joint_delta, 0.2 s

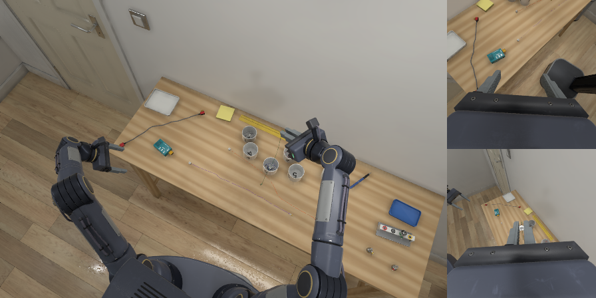R joints 9 17 16 68 19 62 123, 582 -163 545, 51 64 -57, 79 -62 0, 9. L joints 24 29 -29 83 37 74 55, 451 440 242, 30 -53 -79, -87 -50 0, 88. Torso joints 586. Camera 60 -153 1502, 39 15 -91, 29 -96 -4

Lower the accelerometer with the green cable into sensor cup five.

R496525498411505542519497
